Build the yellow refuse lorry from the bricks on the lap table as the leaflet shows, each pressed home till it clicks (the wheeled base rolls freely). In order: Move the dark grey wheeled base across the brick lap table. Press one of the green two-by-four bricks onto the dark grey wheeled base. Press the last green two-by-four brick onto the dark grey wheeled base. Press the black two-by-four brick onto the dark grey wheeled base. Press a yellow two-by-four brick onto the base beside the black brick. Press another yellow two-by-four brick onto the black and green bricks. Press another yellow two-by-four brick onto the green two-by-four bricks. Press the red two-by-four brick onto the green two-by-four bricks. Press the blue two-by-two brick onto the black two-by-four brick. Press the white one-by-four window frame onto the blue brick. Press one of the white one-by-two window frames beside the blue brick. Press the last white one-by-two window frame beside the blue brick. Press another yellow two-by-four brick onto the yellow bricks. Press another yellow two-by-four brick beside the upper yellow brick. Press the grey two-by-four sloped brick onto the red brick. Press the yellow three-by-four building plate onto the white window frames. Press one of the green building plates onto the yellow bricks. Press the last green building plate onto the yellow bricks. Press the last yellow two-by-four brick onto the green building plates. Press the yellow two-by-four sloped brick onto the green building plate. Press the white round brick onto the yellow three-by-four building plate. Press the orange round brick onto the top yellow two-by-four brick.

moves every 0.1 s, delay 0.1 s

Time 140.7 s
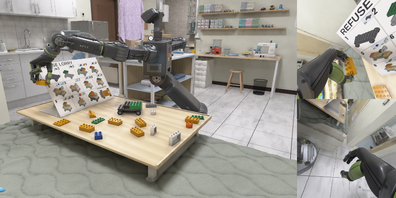C517 R485563756500600500419500441031t515524625i523570626m506570625r490540567l478539560e576522771 L368554505491597476594500466058t514488624i524416625m506415625r490457556l478458551e459524537

hold
B498501501
B491505504
B481510509
B471515514
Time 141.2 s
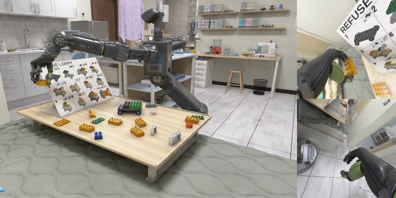C517 R485563755500600499420500441031t515524625i523570626m506570625r490540567l478539560e577522770 L371554503492597475594499467058t514488624i524416625m506415625r490457556l478458551e461524535

B463519518
B455523521
B449525524
Lt503468493i497518498m501517496 B445527526
B443529527
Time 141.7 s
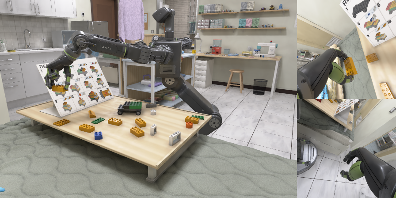C517 R497563737500600500424500435031t515524625i523570626m506570625r490540567l478539560e588522758 L400554477493597475596500473058t514488624i524416625m506415625r490457556l478458551e489524516

B441529528
B442528528
B445527526
B450525524
B456522521
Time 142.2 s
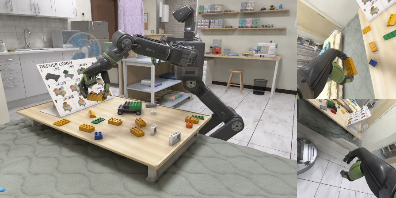C517 R519562709500600500432500427031t515524625i523570626m506570625r490540567l478539560e604522743 L452554441496597475599500484058t514489624i523417625m507416625r490457556l478458551e531524491

B463519518
B472515514
B481510509
L497499502 B491504504
hold
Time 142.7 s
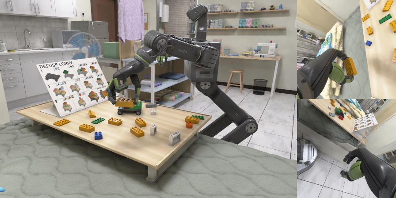C517 R529562698500600500436500423031t515524625i523570626m506570625r490540567l478539560e614522735 L477554426497597475599500490058t514489624i523417625m507416625r490457556l478458551e557524479

hold
hold
hold
hold
hold
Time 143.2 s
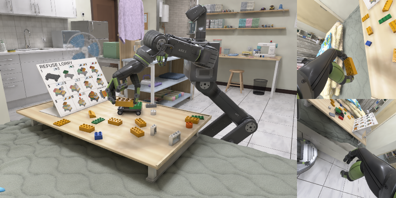C517 R529563698500600500436500423031t515524625i523570626m506570625r490540567l478539560e614522734 L477554426498597474599500490058t514489624i523417625m507416625r490457556l478458551e558524478

hold
hold
L497492510500503500500
L496486520500508500500
L494491532500513500500
